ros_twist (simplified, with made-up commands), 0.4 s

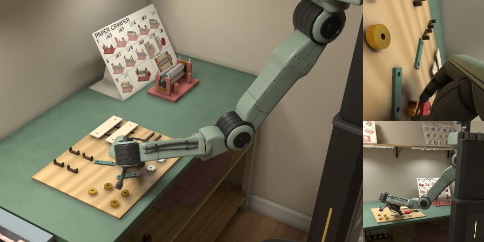R 492 339 40, -4 -71 -70, 100 -6 0, 13, tips 20 33 148, 20 79 150, 8 52 89, -13 48 80. Base. Camera -439 1326 1099, 50 -67 -55, -79 -61 3

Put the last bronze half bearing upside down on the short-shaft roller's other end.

twist: {linear: {x: 0.000, y: -0.001, z: -0.028}, angular: {x: 0.00, y: 0.00, z: 0.00}}
gripper: {position: 0.005}
thumb: {thumb_x: 0.000, thumb_y: 0.009, thumb_z: 0.000}
index: {index_x: 0.001, index_y: -0.009, index_z: 0.000}
middle: {middle_x: 0.000, middle_y: 0.000, middle_z: 0.000}
ring: {ring_x: 0.000, ring_y: 0.000, ring_z: 0.000}
cmd_vel: {linear: {x: 0.000, y: 0.000}, angular: {z: 0.000}}
